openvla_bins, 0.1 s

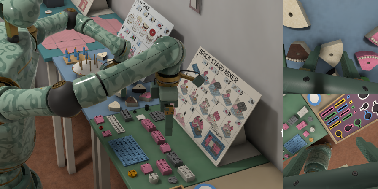R 68 69 1330, -1 86 51, 6 51 -86, 110. L -88 -16 2069, 0 86 52, -32 -49 81, 45. Base. Camera 1081, 1 -86 -51

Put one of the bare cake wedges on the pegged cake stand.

128 128 128 128 128 128 255 127 113 121 128 128 128 93 128 128 128
